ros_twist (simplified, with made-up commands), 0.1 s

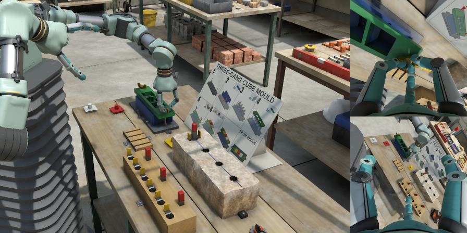R 358 -69 466, 19 79 -58, 97 -23 2, 142, tips 0 -82 147, 71 41 147, -71 41 147. L 510 320 100, 0 0 -100, 97 25 0, 12, tips 0 14 145, 3 -14 142, -14 0 146. Base. Camera 881 -1012 831, -21 85 -49, 97 24 0

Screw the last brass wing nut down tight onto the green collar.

right_twist: {linear: {x: 0.000, y: 0.000, z: 0.000}, angular: {x: 0.00, y: 0.00, z: 0.00}}
right_gripper: {position: 0.142}
right_thumb: {thumb_x: 0.000, thumb_y: 0.000, thumb_z: 0.000}
right_index: {index_x: 0.000, index_y: 0.000, index_z: 0.000}
right_middle: {middle_x: 0.000, middle_y: 0.000, middle_z: 0.000}
left_twist: {linear: {x: -0.005, y: -0.009, z: -0.008}, angular: {x: 0.02, y: 0.00, z: 2.52}}
left_gripper: {position: 0.027}
left_thumb: {thumb_x: 0.000, thumb_y: 0.000, thumb_z: 0.000}
left_index: {index_x: 0.009, index_y: 0.011, index_z: -0.001}
left_middle: {middle_x: 0.009, middle_y: -0.013, middle_z: -0.001}
cmd_vel: {linear: {x: 0.000, y: 0.000}, angular: {z: 0.00}}
